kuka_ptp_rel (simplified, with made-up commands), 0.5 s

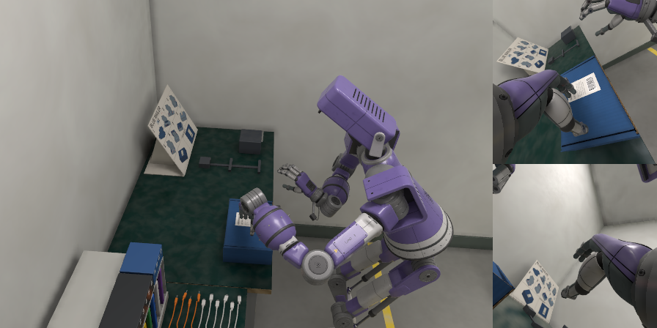R joints 34 39 -69 129 82 98 -111, 388 -179 944, 81 -55 -20, 29 8 95, 72, tips 15 3 125, 21 90 126, 4 90 125, -12 91 122. L joints 86 39 -50 100 84 -78 -30, 510 84 922, 1 1 -100, -19 98 1, 73, tips 15 -3 124, 21 -91 125, 4 -91 125, -12 -91 122. Torso joints 393. Base. Camera 499 1317 2065, 2 -82 -58, -100 -6 4

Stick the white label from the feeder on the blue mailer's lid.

R: PTP_REL {A1 0.04, A2 0.07, A3 0.07, A4 -0.01, A5 0.14, A6 -0.02, A7 0.09}
R: GRIP(72.9)
L: PTP_REL {A1 -13.66, A2 25.67, A3 13.20, A4 14.91, A5 9.19, A6 10.53, A7 5.10}
L: GRIP(72.9)
L: SET_index({index_x 0.3, index_y 1.0, index_z 0.6})
